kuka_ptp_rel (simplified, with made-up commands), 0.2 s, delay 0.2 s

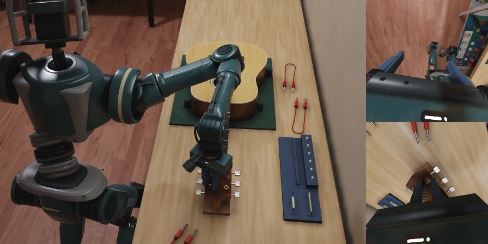R joints 128 58 52 116 -109 -86 16, -138 -520 115, 0 0 -100, 28 96 0, 19. L joints -3 133 40 103 -38 106 -142, 308 281 344, 0 0 -100, 0 -100 0, 110. Torso joints 262. Base. Camera -1027 -720 1119, 73 23 -65, 28 -96 -2

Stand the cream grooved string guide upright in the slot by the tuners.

R: PTP_REL {A1 0.53, A2 -0.89, A3 -1.10, A4 -2.48, A5 -0.95, A6 -1.32, A7 -3.33}
